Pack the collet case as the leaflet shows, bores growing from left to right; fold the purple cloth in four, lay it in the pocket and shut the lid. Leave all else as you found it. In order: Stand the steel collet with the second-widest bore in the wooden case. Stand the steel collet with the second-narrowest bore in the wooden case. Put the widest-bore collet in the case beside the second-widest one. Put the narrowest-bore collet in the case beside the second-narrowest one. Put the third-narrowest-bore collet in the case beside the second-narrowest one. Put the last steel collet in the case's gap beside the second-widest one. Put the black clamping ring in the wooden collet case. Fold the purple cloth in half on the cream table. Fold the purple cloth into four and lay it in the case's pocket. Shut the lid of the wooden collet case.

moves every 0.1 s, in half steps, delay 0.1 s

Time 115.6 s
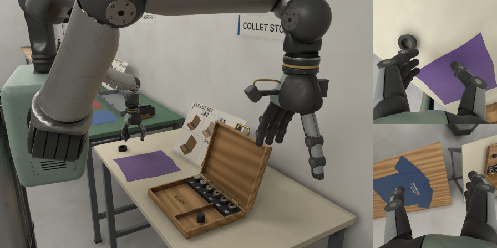C519 R545564398501600500468500595126t500425645i523574647m500574647r477574647e471496383 L424672682501600508598501480067t500543645i523459646m500459647r477459647e390568618

L416512539513474496500
L442522529511482496500
L471530513
L490526501
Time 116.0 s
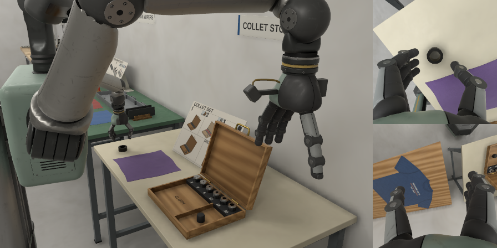C519 R545563398501600500468500595126t500425645i523574647m500574647r477574647e471496384 L407676692501599517600499498067t500543645i523459646m500459647r477459647e381570617

hold
hold
hold
hold
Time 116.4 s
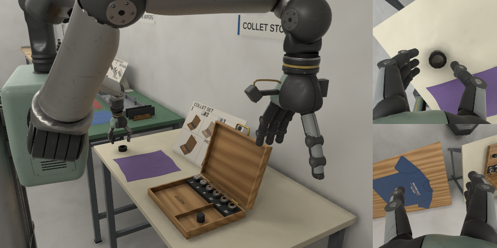C519 R546564398501600500468500595126t500425645i523574647m500574647r477574647e471496384 L406679692501599517600499498067t500543645i523459646m500459647r477459647e382571617

hold
hold
L503496495
L503496495500498500500
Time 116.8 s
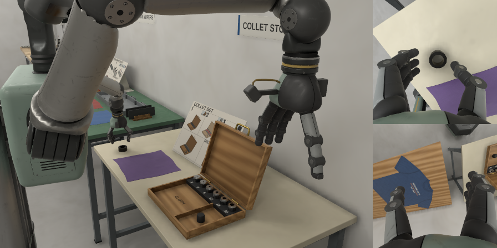C519 R545564398501600500468500595126t500425645i523574647m500574647r477574647e471496384 L406679692501598517600499498067t500543645i523459646m500459647r477459647e382571617

hold
hold
L503516495t500499500i500501500m500501500r500501500
L508534491t500495500i500503500m500503500r500503500
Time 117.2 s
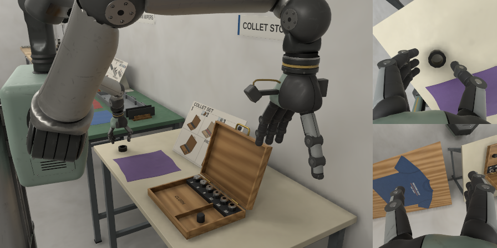C519 R545564398501600500468500595126t500425645i523574647m500574647r477574647e471496384 L406679692501599517600499499067t500543645i523459646m500459647r477459647e382571617

L508540493t500497500
L503538497t500497500i500502500m500502500r500502500
L501530496t500492499i500505500m500505500r500505500
L499516496t500497500i500503500m500503500r500503500
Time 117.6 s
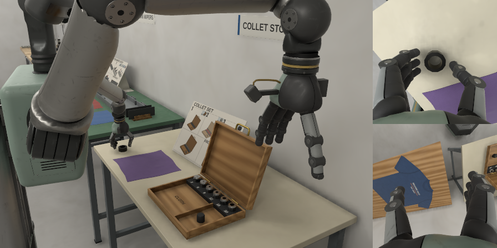C519 R545564398501600500468500595126t500425645i523574647m500574647r477574647e471496384 L408688691501599517600500499061t500540645i523462647m500461647r477462647e387575617

L499504498t500495500i500505500m500505500r500505500
Lt500494500i500507500m500507500r500507500
Lt500491500i500510500m500510500r500510500
Lt500496500i500503500m500503500r500503500
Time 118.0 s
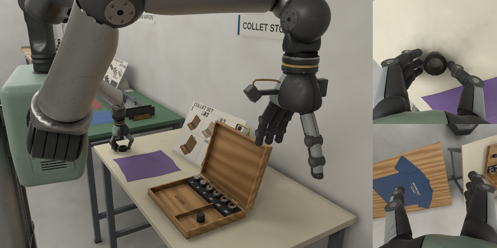C519 R545564398501600500468500595126t500425645i523574647m500574647r477574647e471496383 L408691691501599517600500499050t500534645i523467647m500467647r477467647e388577617

Lt500495498i500501499m500502499r500501499
Lt500490497i500502499m500505498r500502499
L497498497t500486496i500504499m500508498r500504499
Lt500488497
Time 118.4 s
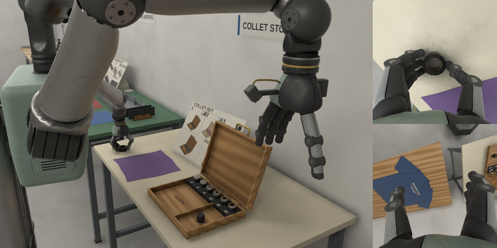C519 R545564398501600500468500595126t500425645i523574647m500574647r477574647e471496383 L408691691501599517600500499045t500530644i523472646m500468647r477472646e388577617

L499494496t500487497i500506499m500514498r500506499
L499478498m500516497r500506499
L499458498r500506499
L499434496t500487497
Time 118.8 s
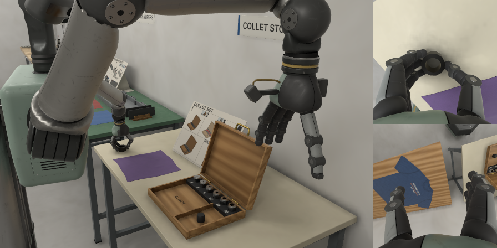C519 R545564398501600500468500595126t500425645i523574647m500574647r477574647e471496383 L408689691501599517600500499043t500528644i523476646m500467647r477475646e387576617

L503418489
L523432466
L547456443500498500500
L562478430
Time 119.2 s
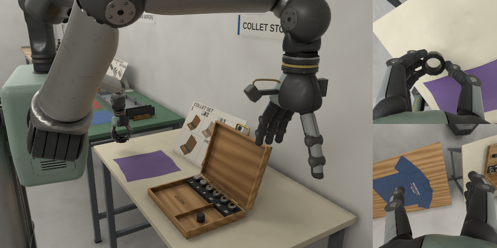C519 R545564398501600500468500595126t500425645i523574647m500574647r477574647e471496383 L410675688501598518600499499043t500528644i523476645m500467647r477476646e377569616

L570492422500498500500
L575496418498498501500
L573496419498496501500
L571498417
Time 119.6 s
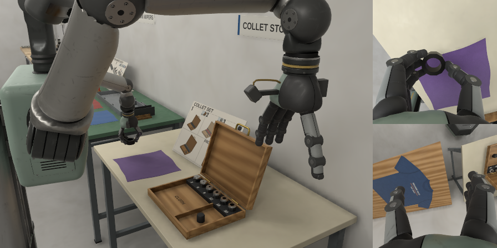C519 R545564398501600500468500595126t500425645i523574647m500574647r477574647e471496384 L425672672500598518600500500043t500528644i523476645m500467647r477476646e374567616

L571498417499498498500
L572496417499496498500
L573496419
L572496417500498500500
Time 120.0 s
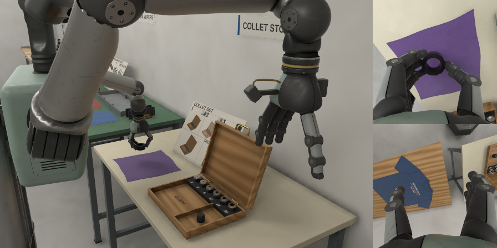C519 R545564398501600500468500595126t500425645i523574647m500574647r477574647e471496384 L441672654500598517600500503043t500528644i523476645m500467647r477476646e379567617

L571496417500498500500
L567496414500498500500
L563496413499498498500
L558496411499496498500e568496498
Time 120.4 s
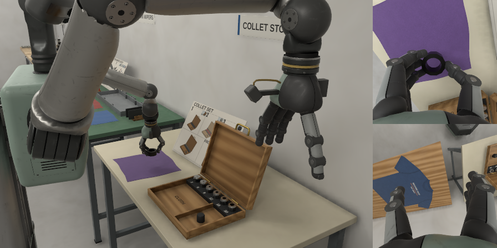C519 R545564398501600500468500595126t500425645i523574647m500574647r477574647e471496383 L456672636499598518600500505043t500528644i523476645m500467647r477476646e391568618

L557498407
L552496406500498500500
L547498402498498501500
L545496402498498501500
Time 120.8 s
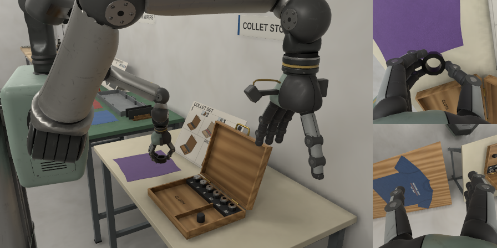C519 R545564398501600500468500595126t500425645i523574647m500574647r477574647e470496384 L469672616499598518600500507043t500528644i523476645m500467647r477476646e405568616

L544496400500496500500
L544498400e586494473
L544498398499498498500e590488466
L542496401e588490460
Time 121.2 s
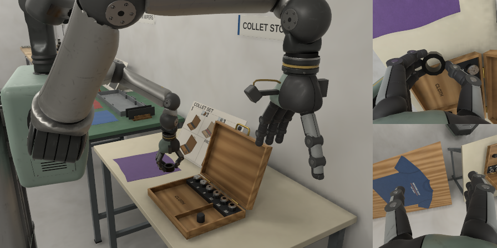C519 R545564398501600500468500595126t500425645i523574647m500574647r477574647e470496384 L479672594499598517600500509043t500528644i523476645m500467647r477476646e422568612

L542496399498498501500e590486453
L540496401498496501500e590492445
L542496401e586494440
L540498401499498498500e584492434
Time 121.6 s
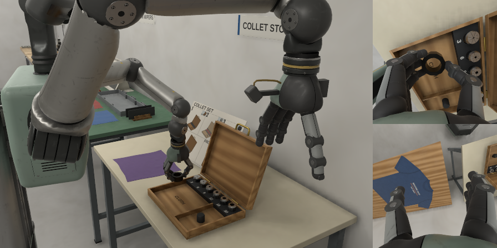C519 R545564397501600500468500595126t500425645i523574647m500574647r477574647e470496384 L488672572498599517599500511043t500528644i523476645m500467647r477476646e441566602

L540496401499496498500e579492429
L540496401e573498425
L541498403500498500500e570490415
L541498403500498500500e564492411
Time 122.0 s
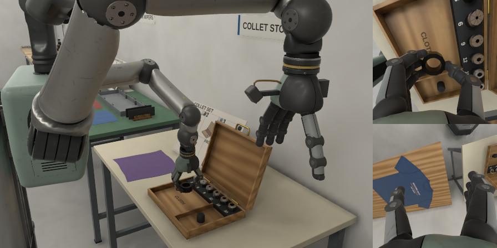C519 R546564397501600500468500595126t500425645i523574647m500574647r477574647e470496384 L498672550498598517599500514043t500528644i523476645m500467647r477476646e458564587

L540498406e553506414
L536506413497498499500e543516424
L528514435
L515526462500498500500
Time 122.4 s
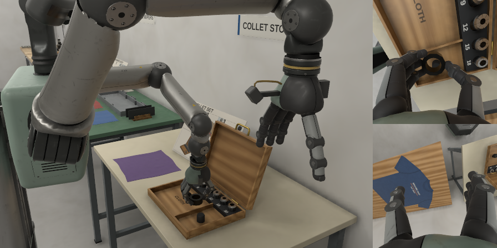C519 R546564397501600500468500595126t500425645i523574647m500574647r477574647e470496384 L507673530497598517599500515043t500528644i523476645m500467647r477476646e470565568

L503532484
L497520499499500498500
hold
hold
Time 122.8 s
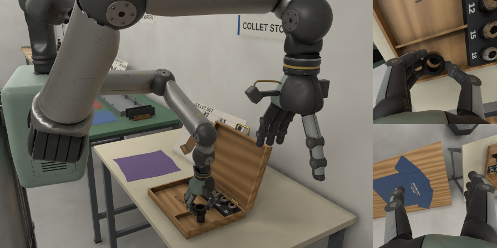C519 R546564397501600500468500595126t500425645i523574647m500574647r477574647e470496383 L509678524497598517599500516043t500528644i523476645m500467647r477476646e472569562

hold
hold
hold
hold
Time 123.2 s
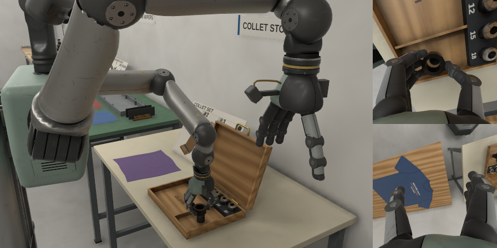C519 R545564397501600500468500595126t500425645i523574647m500574647r477574647e470496383 L509678524498599517599500516043t500528644i523476645m500467647r477476646e472569562

L497498503
hold
hold
L496498501
hold
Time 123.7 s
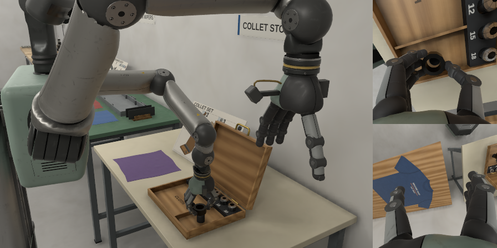C519 R546564397501600500468500595126t500425645i523574647m500574647r477574647e470496383 L509678524498599517599499516043t500528644i523476645m500467647r477476646e472569562

L498502501
L503512501
L504520501
L501524502
L499524503
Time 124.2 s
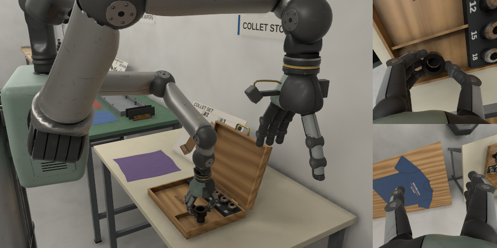C519 R545564397501600500468500595126t500425645i523574647m500574647r477574647e470496383 L510681524498599517599500516043t500528644i523476645m500467647r477476646e472571561

L496526501
L496524501t500494499i500501500m500508499r500502500
L497514503t500501500i500499500m500501500r500501500
Lm500499500r500499500
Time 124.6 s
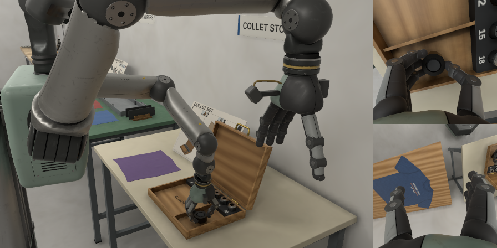C519 R546564397501600500468500595126t500425645i523574647m500574647r477574647e470496383 L510687524498599517599500516044t500529645i523476645m500467647r477475646e473575560

Li500499500
Lt500500499i500499500m500499500r500499500
L498498501t500501500i500498500m500499500r500498500
Lt500505500i500494500m500495500r500494500
Lt500509500i500489501m500492500r500487500
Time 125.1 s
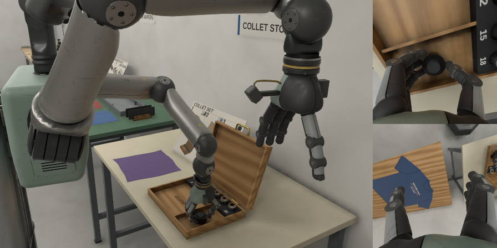C519 R545564397501600500468500595126t500425645i523574647m500574647r477574647e470496383 L510688525498599517599500516048t500531645i523475646m500466647r477474646e472576560

Li500489501r500490500
Lm500497499
Lm500501500
Ri500503499r500503499 Lm500502500
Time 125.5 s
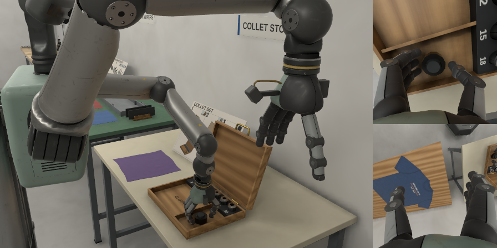C519 R546564397501600500468500595126t500425645i523574647m500574647r477574647e470496383 L510688524498599517599500516062t500538645i523464647m500459647r477463646e472576560

Ri500512495r500512495 Lm500502500
Ri500518491r500518491 Lm500502500
Ri500518490r500518490
Ri500518487r500518487
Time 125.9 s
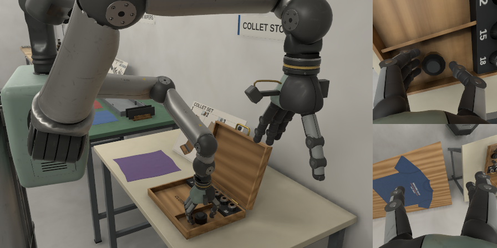C519 R546564397501600500468500595126t500425645i523588641m500574647r477588641e470496383 L510688524498599517599500516061t500540644i523463647m500461647r477462646e473576560

hold
Ri500506494r500506494
Ri500503497r500503497
hold
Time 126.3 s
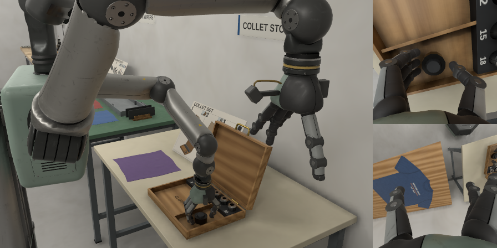C519 R546564397501600500468500595126t500424645i523601631m500574647r477601631e470496383 L510688524498599517599500516060t500540644i523463647m500461647r477462646e473576560

L496486501
L498468501
L497444499
L496426495
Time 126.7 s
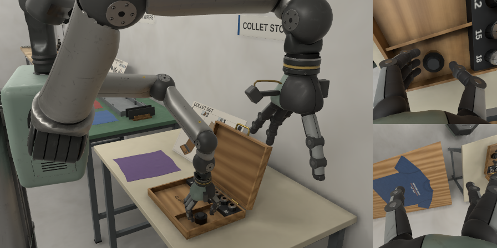C519 R546564397501600500468500595126t500424645i523603629m500574647r477603629e470496383 L510683524498599517599499516060t500540644i523463647m500461647r477462646e472574560

L496436480504518501500
L493460464510542499500
L490482449514556498500
L492494442513562496500e518478431
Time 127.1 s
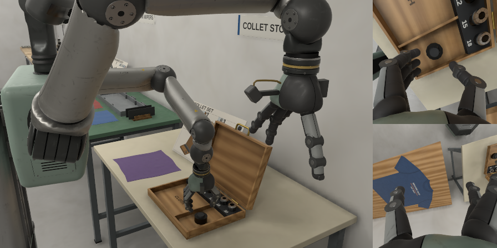C519 R545564397501600500468500595126t500424645i523603629m500574647r477603629e470496383 L509672519503598522600498495060t500540644i523463647m500461647r477462646e474565558

L492498442513562496500e516484436
L491498444513560496500e512488438
L490500455512550498500e509496447
L490500469508534498500e505498463
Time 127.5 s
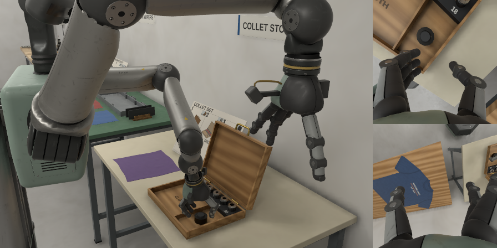C519 R546564397501600500468500595126t500424645i523603629m500574647r477603629e470496383 L508672506517595527587499451060t500540644i523463647m500461647r477462646e477561545

L495498483504518499500
L496498495500508500500
L498498501
hold
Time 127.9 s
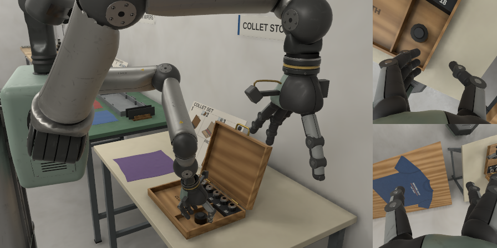C519 R546564397501600500468500595126t500424645i523603629m500574647r477603629e470496384 L507672503521594527580500440060t500540644i523463647m500461647r477462646e478560540

hold
Lt500503502i500494501m500498501r500494501
Lt500513503i500476501m500488502r500475501
Lt500525503i500461498m500475502r500456496
Lt500528500i500446483m500470499r500451487
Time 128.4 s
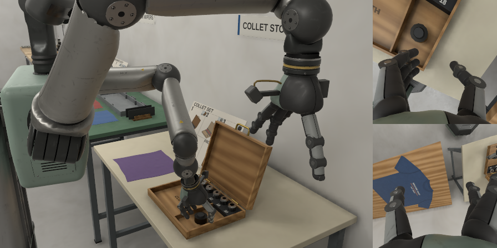C519 R545564397501600500468500595126t500424645i523603629m500574647r477603629e470496384 L507672503521594527580500440068t500544646i523454648m500458648r477454648e478560540

Lt500524497i500459482m500477497r500468488
Lt500516497i500480488r500482489
Li500491493m500495499r500489492
Lt500504499i500495496r500491493
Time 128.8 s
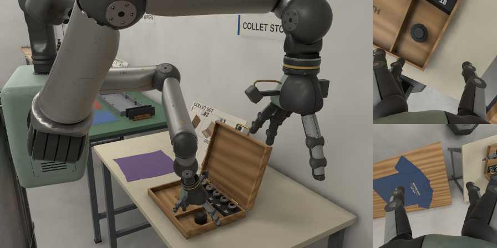C519 R546564397501600500468500595126t500424645i523603629m500574647r477603629e470496384 L507672503520594527580500440126t500572646i523402633m500428647r477406636e478560540

hold
B501503502
B502509506
B503518512
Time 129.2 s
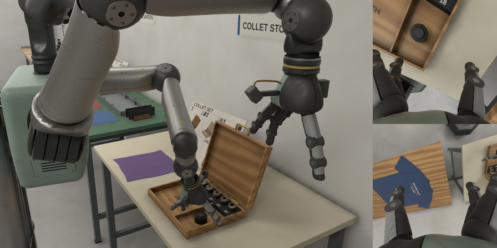C519 R546564398501600500468500595126t500424645i523603629m500574647r477603629e470496384 L507672503520594527580500441126t500576645i523397629m500426647r477398630e478560541

B504527518
B505535523
B506542527
B507548532
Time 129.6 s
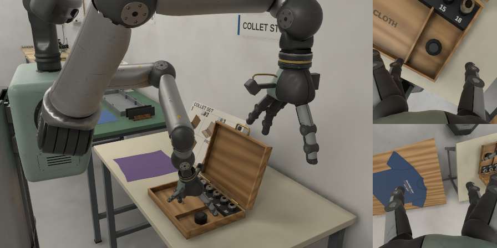C519 R547564416501600500463500593126t500424645i523603629m500574647r477603629e473496399 L504672520519594529583500445126t500576645i523397629m500426647r477398629e472560556

B507553536
B508559539
B508563542
B509566544
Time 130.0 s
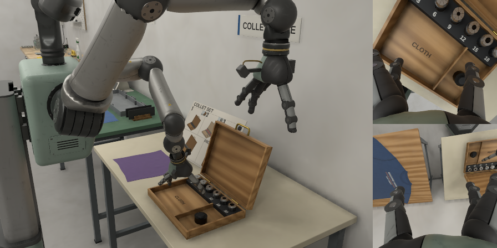C519 R547564456501600500453500589126t500424645i523603629m500574647r477603629e475496431 L493672554516594530589500454126t500576645i523397629m500426647r477398629e457560586

B509568546
B509569546
B508568546
B508567545
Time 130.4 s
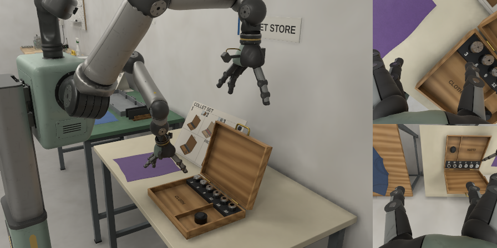C519 R541564507501600500442500581126t500424645i523603629m500574647r477603629e473496472 L473672597511594532594500467126t500576645i523397629m500426647r477398629e434560623

B509565544
B509562541
B508557538
B507551535
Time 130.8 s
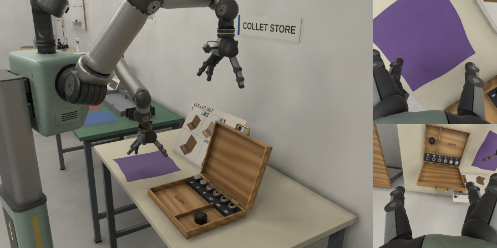C519 R528564554501600500431500573126t500424645i523603629m500574647r477603629e465496510 L449672634507594533598500480126t500576645i523397629m500426647r477398629e406560655

B506546531
B505539526
B505531521
B504523516
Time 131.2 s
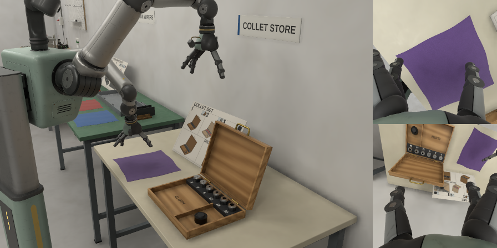C519 R514564588501600500425501566126t500424645i523603629m500574647r477603629e456496537 L428672659504594534599500489126t500576645i523397629m500426647r477398629e384560676

B503515510
B501507504
hold
hold
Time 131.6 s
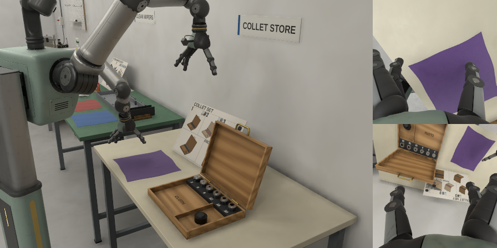C519 R509564599501600500422501563126t500424645i523603629m500574647r477603629e453496547 L420672668503594534600499492126t500576645i523397629m500426647r477398629e376560683

hold
hold
hold
hold
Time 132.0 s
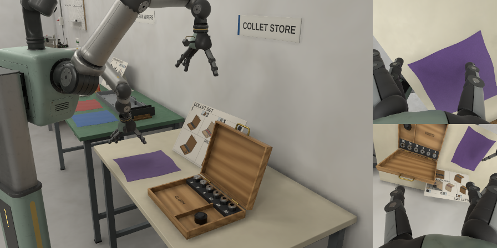C519 R510564598500600501423500563126t500424645i523603629m500574647r477603629e453496546 L421672667503594534600500492126t500576645i523397629m500426647r477398629e376560683

hold
hold
hold
hold
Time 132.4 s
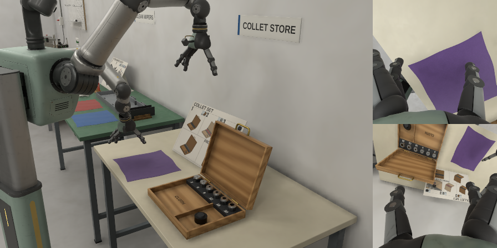C519 R509564598501600500422500563126t500424645i523603629m500574647r477603629e453496547 L421672667503594534600500492126t500576645i523397629m500426647r477398629e376560683

R496498499
R496496495502498499500
R500494487504496499500
R504494478506496500500
